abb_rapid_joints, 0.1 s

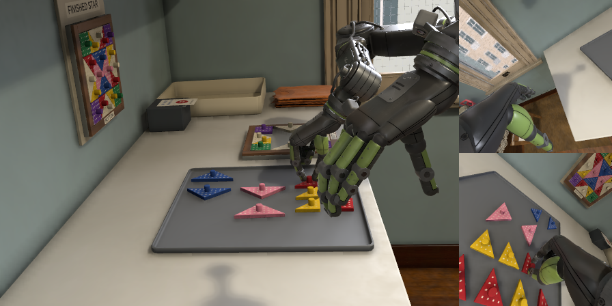R joints 83 50 -95 125 43 -88 97, 452 -189 788, 0 0 -100, 95 -32 0, 1, tips 15 35 125, 16 59 126, 6 44 74, -10 40 65, -21 39 59. L joints 69 59 -38 108 65 -96 35, 498 317 971, 0 0 -100, -100 0 0, 96, tips 15 12 123, 21 -106 124, 4 -106 125, -13 -107 122, -28 -104 102. Torso joints 287. Base. Camera 709 846 1223, -8 -94 -33, -99 11 -8
T_ROB_R: MoveAbsJ [82.6,49.9,-94.5,125.4,43.3,-88.3,96.9], vmax, fine, tool0;
T_ROB_R: g_MoveTo 0.8;
T_ROB_R: Set_thumb [15.0,35.4,125.0];
T_ROB_R: Set_index [15.8,58.6,126.1];
T_ROB_R: Set_middle [6.0,43.9,73.6];
T_ROB_R: Set_ring [-9.7,40.2,65.3];
T_ROB_R: Set_little [-21.0,39.3,58.7];
T_ROB_L: MoveAbsJ [69.3,59.1,-38.2,108.5,65.0,-96.3,35.3], vmax, fine, tool0;
T_ROB_L: g_MoveTo 96.0;
T_ROB_L: Set_thumb [15.0,12.0,123.1];
T_ROB_L: Set_index [21.1,-105.6,124.2];
T_ROB_L: Set_middle [4.0,-106.2,125.3];
T_ROB_L: Set_ring [-12.6,-106.9,121.5];
T_ROB_L: Set_little [-28.1,-104.4,102.2];
Set_torso [286.9];
Set_base [0.0,0.0,0.0];

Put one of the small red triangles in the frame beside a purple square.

T_ROB_R: MoveAbsJ [82.8,49.8,-94.4,125.3,43.5,-88.4,96.8], vmax, fine, tool0;
T_ROB_R: g_MoveTo 0.4;
T_ROB_R: Set_thumb [16.0,45.4,122.0];
T_ROB_R: Set_index [17.8,48.6,123.1];
T_ROB_R: Set_middle [6.0,43.8,71.2];
T_ROB_R: Set_ring [-10.5,40.2,63.0];
T_ROB_R: Set_little [-21.0,39.3,55.7];
